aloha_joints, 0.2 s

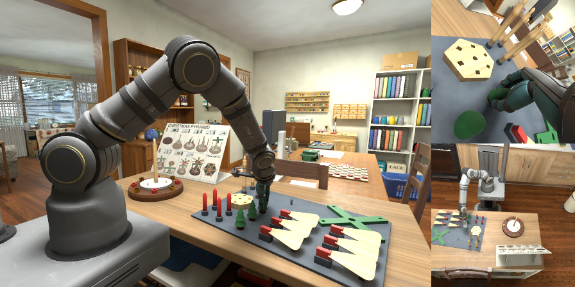R joints 58 44 34 102 12 12 -57, 519 -177 878, -1 -1 -100, 99 15 -1, 22, tips 13 21 105, 20 55 106, 6 55 106. Torso joints 578. Base. Camera -141 -425 1190, 82 54 -16, 55 -83 0
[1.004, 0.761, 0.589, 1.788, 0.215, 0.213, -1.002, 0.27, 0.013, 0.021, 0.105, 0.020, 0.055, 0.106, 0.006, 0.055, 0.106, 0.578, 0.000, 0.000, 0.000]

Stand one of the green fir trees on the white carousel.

[1.004, 0.761, 0.589, 1.788, 0.215, 0.213, -1.002, 0.08, 0.013, 0.022, 0.105, 0.020, 0.053, 0.105, 0.006, 0.050, 0.106, 0.578, 0.000, 0.000, 0.000]
